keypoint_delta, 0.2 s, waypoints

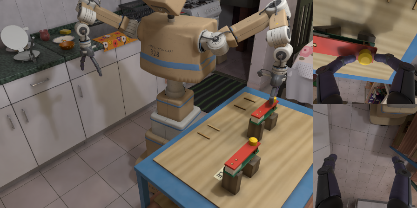R -401 614 1311, 0 100 0, 81 0 -59, 126, tips 0 -74 146, 0 74 147. L 496 673 1009, 1 100 0, 53 0 85, 37, tips 0 27 130, 0 -27 130. Base. Camera 1630, -3 55 84, 100 6 0

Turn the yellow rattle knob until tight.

R500500500 L501500500475499514524499488t500501500i500499499 B500500500
